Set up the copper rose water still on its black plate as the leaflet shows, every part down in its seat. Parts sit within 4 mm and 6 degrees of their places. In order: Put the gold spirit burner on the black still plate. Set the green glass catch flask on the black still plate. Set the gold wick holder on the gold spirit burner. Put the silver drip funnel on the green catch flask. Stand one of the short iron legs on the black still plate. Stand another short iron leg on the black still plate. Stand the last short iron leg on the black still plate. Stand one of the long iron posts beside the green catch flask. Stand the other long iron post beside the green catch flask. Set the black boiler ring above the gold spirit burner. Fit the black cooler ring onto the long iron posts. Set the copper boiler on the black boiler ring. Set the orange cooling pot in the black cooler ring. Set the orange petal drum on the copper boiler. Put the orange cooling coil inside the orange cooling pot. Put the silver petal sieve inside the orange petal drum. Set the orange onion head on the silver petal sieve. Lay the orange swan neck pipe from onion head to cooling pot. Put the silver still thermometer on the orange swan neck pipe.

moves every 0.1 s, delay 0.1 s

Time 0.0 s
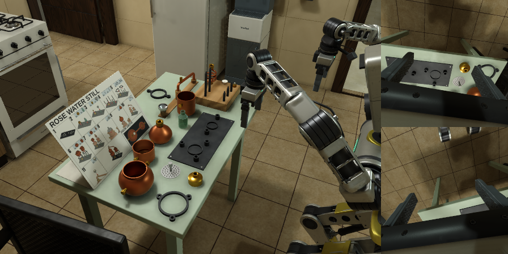C538 R621661525500600500448500415110e684629552 L549667479500600500448500415110e580629416

hold
R500499500 L500499500
R500495500e500495500 L500495500e500495500
R500490500e500489500 L500490500e500489500
R500485500e500484500 L500485500e500484500
R500481500e500481500 L500481500e500481500
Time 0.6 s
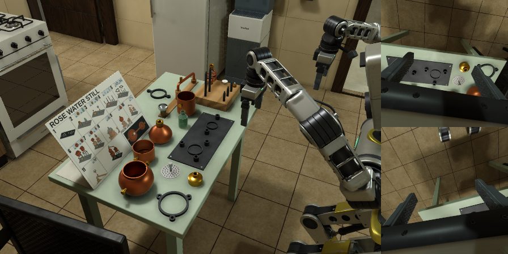C538 R621658525500600500448500415110e684627552 L549665479500600500448500415110e580627416

R500477500e500479500 L500477500e500479501
R500473500e499478499 L500473500e501479502
R500476500e499479499 L500476500e501479501
R500480500e500480500 L500480500e500480500
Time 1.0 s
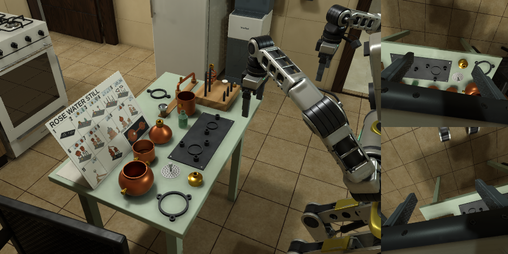C538 R621648525500600500448500415110e684618551 L549655479500600500448500415110e580618417

R500481500e500480500 L500481500e500480500
R500481500e500480500 L500481500e500480500
R500480500e500480500 L500480500e500480500
R500481500e500480500 L500481500e499480499
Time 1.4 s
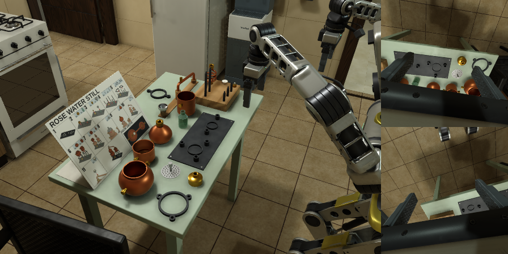C538 R621639525500600500448500415110e684609551 L549646479500600500448500415110e581609417

R500480500e500480500 L500480500e500480500
R500480500e500480500 L500481500e500480500
R500479500e500480500 L500479500e500480500
R500481500e500480500 L500480500e500480500
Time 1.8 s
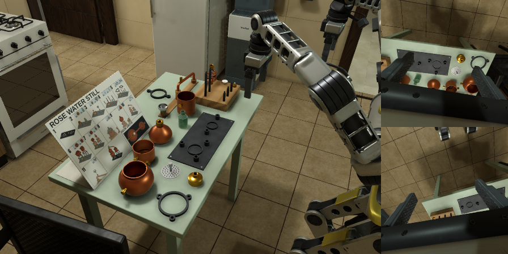C538 R622630525500600500448500415110e684600551 L549637479500600500448500415110e581601417

R500481500e500480500 L500480500e500480500
R500480500e500480500 L500480500e500480500
R500479500e500480500 L500480500e500480500
R500480500e500480500 L500481500e500480500
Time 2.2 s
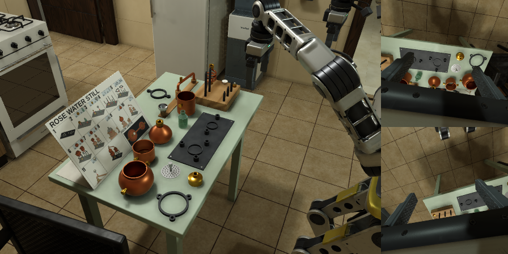C538 R622621525500600500448500415110e684591551 L549628479500600500448500415110e581592417

R500481500e500480501 L500482500e500480500
R500480500e500480500 L500480500e500480500
R500481500e500480500 L500480500e500480500
R500481500e500480500 L500480500e500480500
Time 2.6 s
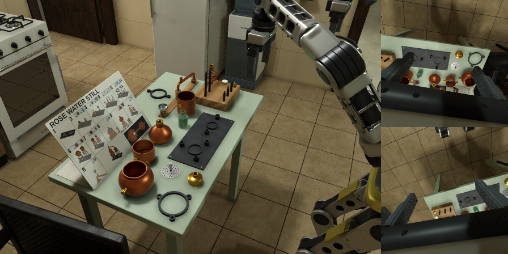C538 R622612525500600500448500415110e684582551 L549619479500600500448500415110e581583417

R500482500e500480501 L500481500e499480499
R500484500e501480502 L500484500e499480498
R500489500e501484501 L500489500e499484498
R500494500e500492501 L500494500e500492499
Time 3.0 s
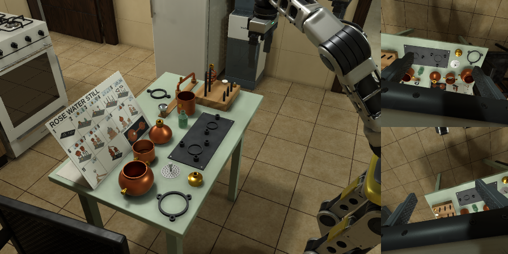C538 R621604525500600500448500415110e684573551 L549611479500600500448500415110e580574416

Re500498500
hold
hold
R500499500
B504500501
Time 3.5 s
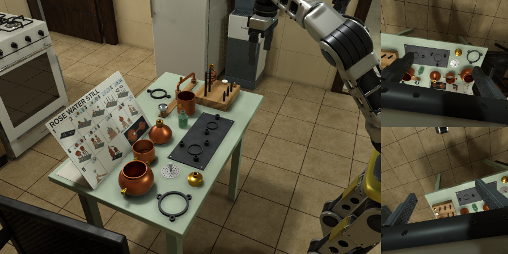C538 R621603525500600500448500415110e684571552 L549610479500600500448500415110e580572416

B512500503
B522500504
B531500506
B540500508
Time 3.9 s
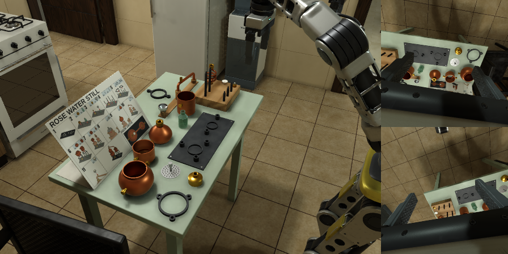C538 R617603527500600500449500414110e679571554 L545609480500600500448500414110e576572418

B547501510
B553501511
B558501512
B563500513
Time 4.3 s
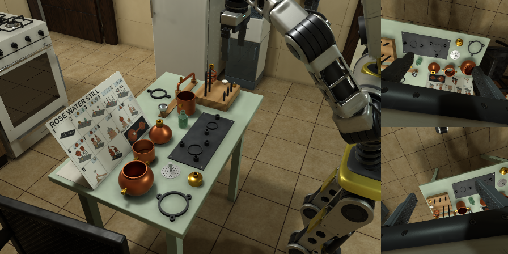C538 R598603535500600500451500413110e659571565 L527609487500600500451500413110e560572425

B566500514
B568501514
B568501514
B567501514
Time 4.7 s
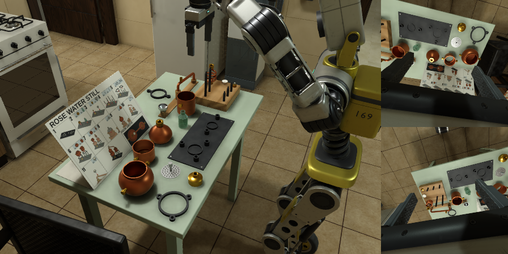C538 R569603547500600500455500411110e630571579 L501610496500600500455500411110e536572436

B565501513
B561501512
B556501512
B550500511
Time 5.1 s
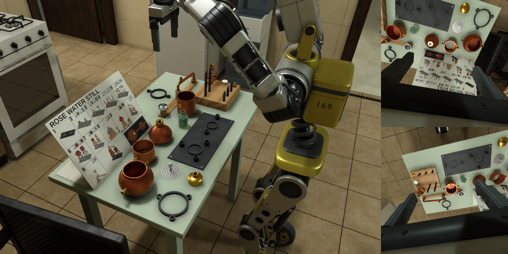C538 R540603558500600500458500409110e600571592 L474610504500600500458500409110e512572445

B544500509
B536500507
B528500505
B518500504
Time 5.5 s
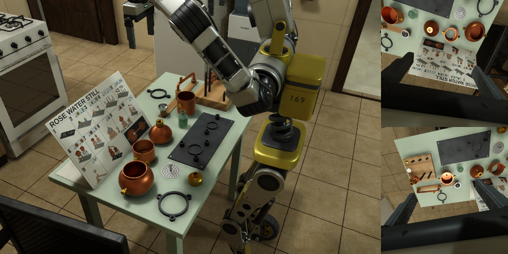C538 R520603564500600500461500408110e578571600 L455610509500600500461500408110e495572451

B509500502
hold
hold
hold
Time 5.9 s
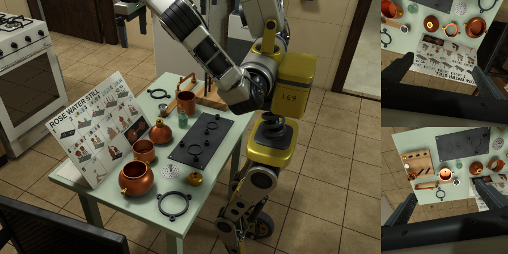C538 R515603566500600500462500408110e573571602 L451610510500600500462500408110e491572452

hold
hold
Le496503499
Le491508496
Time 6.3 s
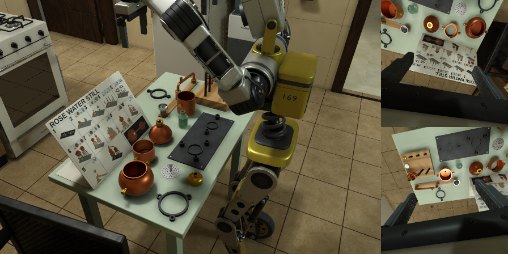C538 R515603566500600500462500408110e573571602 L451610510500600500462500408110e491572452

Le487511495
Le487512496
Le487513497
Le489512498
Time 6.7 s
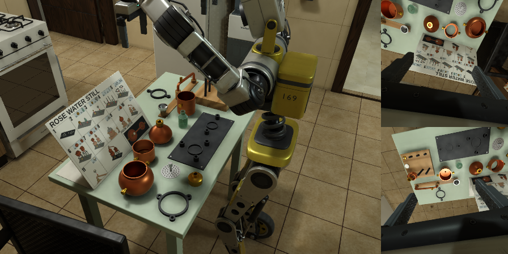C538 R515603566500600500462500408110e573571602 L451610510500600500461500408110e486576450

hold
hold
hold
L500510490499499498468
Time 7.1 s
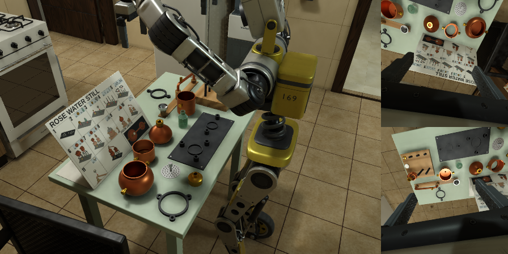C538 R515603566500600500462500408110e573571602 L451610510500600500462500408110e484579450

L499521479498498496500
L497530471498498494500
L497535466498498493500
L498538464497497492500
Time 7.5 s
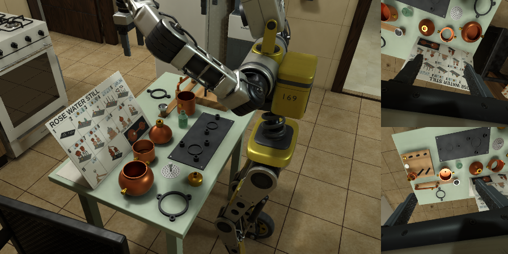C538 R515603566500600500462500408110e573571602 L451617502505600498464500407078e481583442

L498538464497497492500
L497538465497497493500e497518473
L497538465497497493500e499517475
L498538464497497492500e499520476
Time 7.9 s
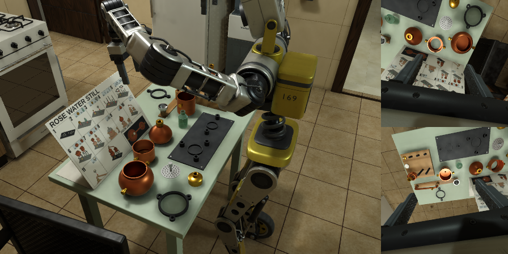C538 R515603566500600500462500408110e573571602 L450634486517598495468500405078e479591429

L498537464498497492500e500520478
L497537465498497493500e501521479
L497537465497498493500e501521481
L498538465497498492500e501520484
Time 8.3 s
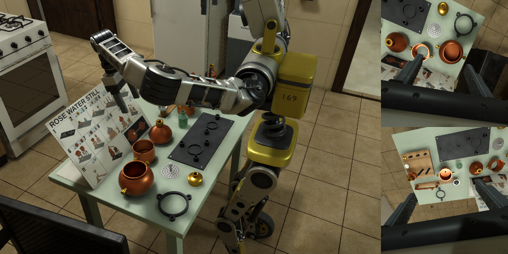C538 R515603566500600500462500408110e573571602 L449651470528596492472501404078e479600419

L498538465498497493500
L497538465498497493500
L497537465498497492500
L498537465498497492500
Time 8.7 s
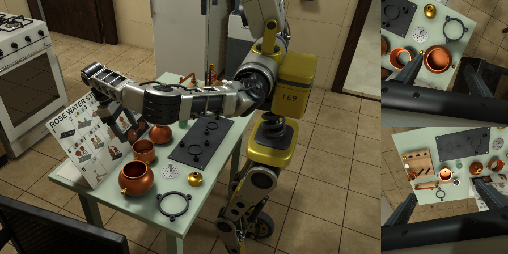C538 R515603566500600500462500408110e573571602 L448668455540591491476500403078e480610412

L499538465498497493500
L502539467498496493500e500522493
L507540471498495493500e501527492
L517540479499494494500e505524489
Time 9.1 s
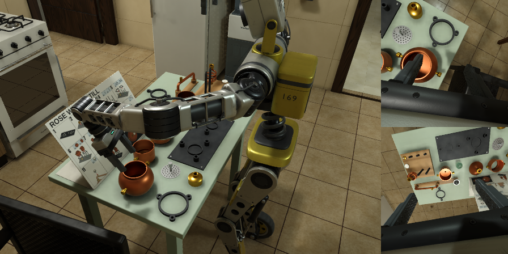C538 R515603566500600500462500408110e573571602 L448685440551586491481500402078e479619409

L527539490499492496500e510520485
L535532503499491498500e515515482
L541524514500490500500
L543515524501491501500
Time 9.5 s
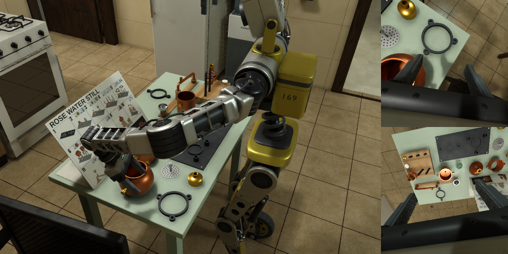C538 R515603566500600500462500408110e573571602 L459702435558582495493500400078e484628403

L543509529500491502500
L542507530500491503500
L542506531500492503500
L542505531500492502500
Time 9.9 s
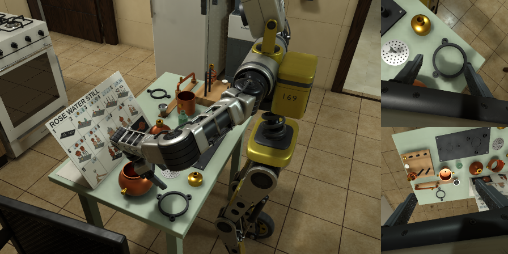C538 R515603566500600500462500408110e573571602 L478707446555583503506500400078e491630396

L541505531500492503500
L540506530500492503500
L537507528500493502500
L527511520500495501500
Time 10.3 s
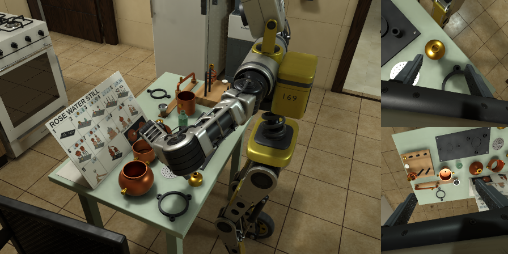C538 R515603566500600500462500408110e573571602 L496709460551586509518500402078e493632395

L514515511500497501500
L505511504
hold
hold
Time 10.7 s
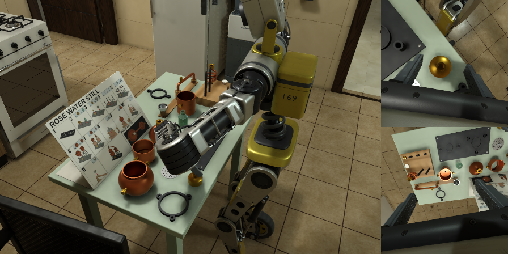C538 R515603566500600500462500408110e573571602 L504714466549587511523500403078e490633397

hold
L499510500
L499520501
L499527501e492512508
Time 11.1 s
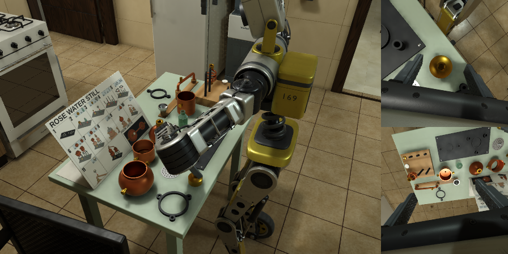C538 R515603566500600500462500408110e573571602 L503718466549587511523500403078e489634398

L499529501
L500526500
L500520500
L500511500
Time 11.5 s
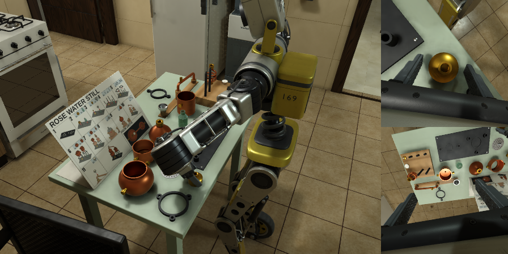C538 R515603566500600500462500408110e573571602 L503729466549586511523500403078e485639402

hold
hold
hold
L500499500500499500466
hold
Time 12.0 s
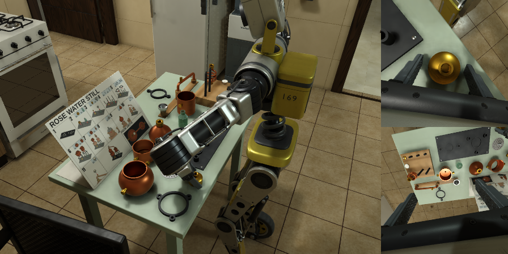C538 R515603566500600500462500408110e573571602 L503731466549587511523500403078e485640403

L500500500
hold
L500497500
L500493500
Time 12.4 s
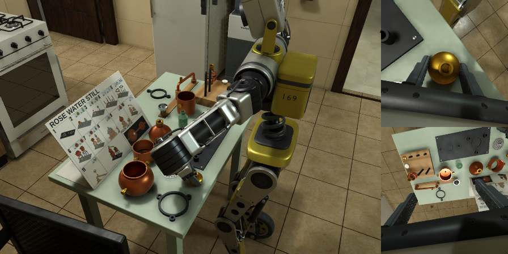C538 R515603566500600500462500408110e573571602 L503731466549587512524500403055e485640403

L500485505
L500476514500498500500
L500472525500496500500
L500474535500495501500
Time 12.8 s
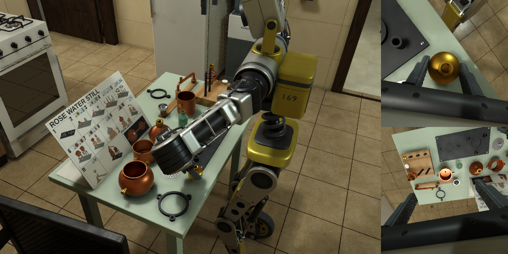C538 R515603566500600500462500408110e573571602 L503723470548587513526500403055e485638402

L500478541500494501500e479496524
L500481544501493500500e478497528
L500489545501491500500e478499532
L500501546500488500500
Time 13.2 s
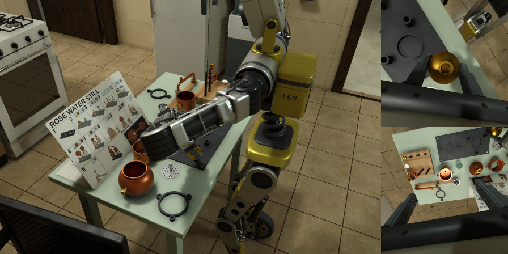C538 R515603566500600500462500408110e573571602 L503714488546587517535500406055e477636411

L500511544500486499500
L500518541501486499500
L500521531501489500500
L500521517501494500500
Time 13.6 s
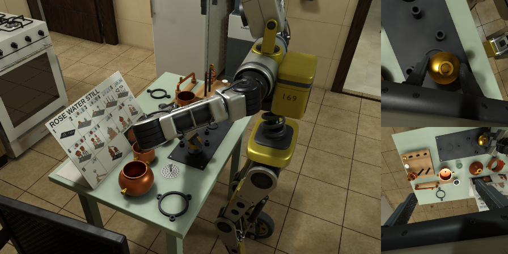C538 R515603566500600500462500408110e573571602 L503719507543587526553499415055e469641426

L500516506
hold
hold
hold
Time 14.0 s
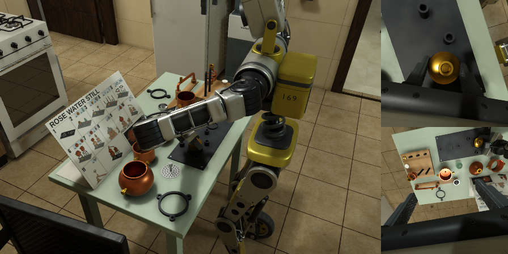C538 R515603566500600500462500408110e573571602 L503724510542587528556500417055e468645431

hold
L500500500500499500500
L500502500
L500505500
L499506500
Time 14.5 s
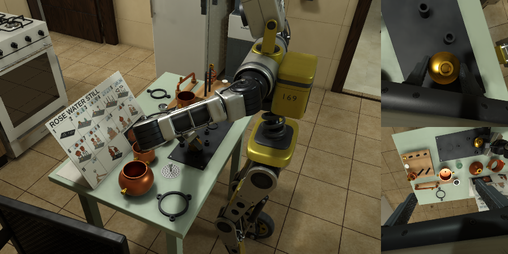C538 R515603566500600500462500408110e573571602 L503725510541587528556500417055e468645431

L500505500
L500504499
L500504499
L500505500
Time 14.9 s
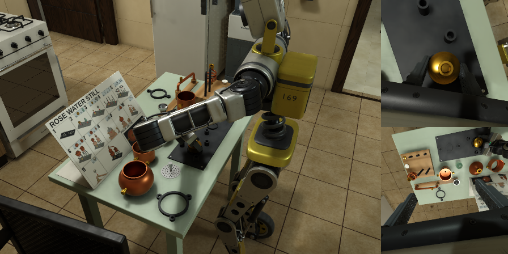C538 R515603566500600500462500408110e573571602 L503727510541587528556500417055e469646431

L500505501
L500504500
L500503500
L500502500
